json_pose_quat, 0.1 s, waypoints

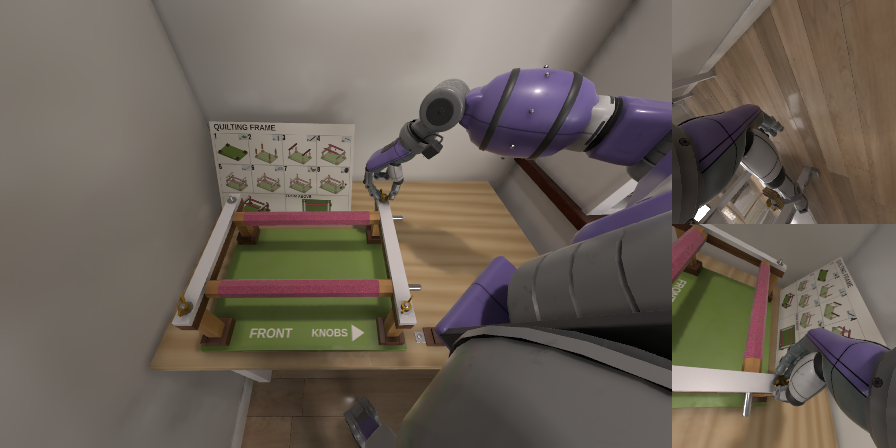R 375 -401 957, -17 -8 -98, 89 41 -19, 18, tips 14 30 125, 23 63 125, 6 64 126, -10 40 66. L -196 246 483, -65 -65 -40, 31 -70 64, 96, tips 15 12 123, 21 -106 124, 4 -106 125, -13 -107 122. Base. Head -40 50. Camera 139 -50 1326, 49 -42 -76, -64 -76 0
{"right": {"position": [0.375, -0.401, 0.957], "rotation": [0.051, -0.537, -0.838, 0.081], "gripper": 0.018, "thumb": [0.014, 0.030, 0.125], "index": [0.023, 0.063, 0.125], "middle": [0.006, 0.064, 0.126], "ring": [-0.010, 0.040, 0.066]}, "left": {"position": [-0.196, 0.246, 0.483], "rotation": [0.388, 0.835, 0.007, -0.389], "gripper": 0.096, "thumb": [0.015, 0.012, 0.123], "index": [0.021, -0.106, 0.124], "middle": [0.004, -0.106, 0.125], "ring": [-0.013, -0.107, 0.122]}, "base": [0.000, 0.000, 0.000], "head": [-0.700, 0.868]}

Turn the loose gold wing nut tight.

{"right": {"position": [0.379, -0.402, 0.957], "rotation": [0.082, -0.850, -0.519, 0.049], "gripper": 0.017, "thumb": [0.016, 0.031, 0.124], "middle": [0.006, 0.062, 0.125]}, "left": {"position": [-0.196, 0.246, 0.484], "rotation": [0.387, 0.835, 0.006, -0.390]}, "head": [-0.684, 0.867]}
